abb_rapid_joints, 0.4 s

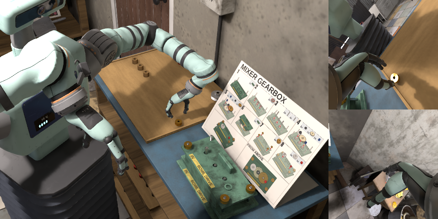R joints 126 70 -77 110 -118 107 -145, 432 -136 1312, 0 0 -100, 100 0 0, 81, tips 13 -10 103, 18 89 104, 3 90 105. L joints -17 73 8 110 147 -122 -72, 217 428 909, 1 0 -100, 58 82 0, 43, tips 13 -12 104, 20 -68 106, 6 -67 105. Torso joints 295. Base. Camera 817 -455 1848, -46 60 -65, 80 60 0
T_ROB_R: MoveAbsJ [126.1,69.6,-76.7,109.7,-118.0,107.1,-145.4], vmax, fine, tool0;
T_ROB_R: g_MoveTo 80.6;
T_ROB_R: Set_thumb [12.6,-10.3,103.3];
T_ROB_R: Set_index [17.8,89.0,104.3];
T_ROB_R: Set_middle [3.4,89.6,105.3];
T_ROB_L: MoveAbsJ [-17.2,72.8,8.4,109.9,146.9,-121.6,-71.5], vmax, fine, tool0;
T_ROB_L: g_MoveTo 43.4;
T_ROB_L: Set_thumb [12.9,-11.5,104.5];
T_ROB_L: Set_index [20.2,-67.9,105.8];
T_ROB_L: Set_middle [5.6,-67.2,105.0];
Set_torso [294.8];
Set_base [0.0,0.0,0.0];

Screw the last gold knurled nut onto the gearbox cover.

T_ROB_L: MoveAbsJ [-16.1,71.5,6.8,108.5,145.5,-121.8,-72.4], vmax, fine, tool0;
T_ROB_L: g_MoveTo 43.5;
T_ROB_L: Set_thumb [13.0,-11.6,104.5];
T_ROB_L: Set_index [20.2,-68.1,105.8];
T_ROB_L: Set_middle [5.5,-67.2,105.0];
Set_base [-0.1,0.0,0.0];
